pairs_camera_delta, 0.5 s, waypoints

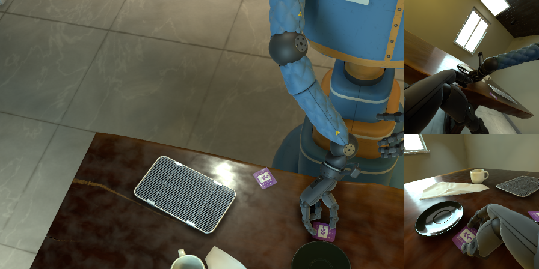R 315 240 1605, 26 93 26, -96 26 3, 22, tips 17 20 124, 26 73 125, 6 44 75, -13 40 67. L 503 -10 1709, -93 13 33, 15 -70 70, 96, tips 17 13 122, 29 -106 123, 6 -107 125, -18 -107 121. Camera 2271, -9 -57 -82

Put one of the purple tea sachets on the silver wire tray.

R: position x=+1 y=+0 z=+2 rotation rx=+0.6 ry=+1.7 rz=-1.3 grip=-12 thumb thumb_x=+0 thumb_y=+8 thumb_z=+0 index index_x=+0 index_y=-9 index_z=+0 middle middle_x=+0 middle_y=-1 middle_z=+0 ring ring_x=+0 ring_y=+0 ring_z=+0 | L: position x=+0 y=+0 z=+0 rotation rx=-0.1 ry=+0.0 rz=+0.0
